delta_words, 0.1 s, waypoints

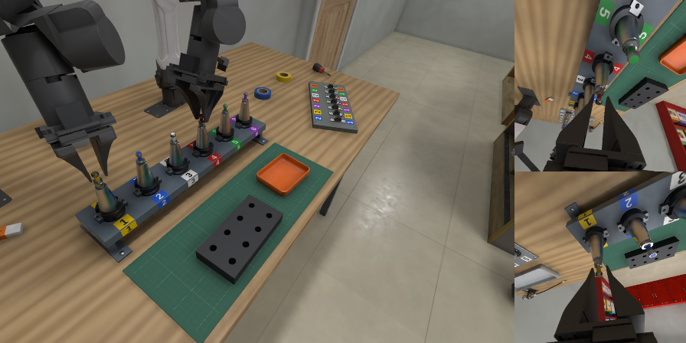R -233 322 313, 29 90 -32, 75 0 66, 20. L -90 322 505, -17 90 -39, 92 0 -39, 20. Camera 472, 6 69 72, 100 -9 0

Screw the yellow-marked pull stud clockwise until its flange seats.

R left 1 near 2 ccw 23 L left 2 up 1 ccw 24
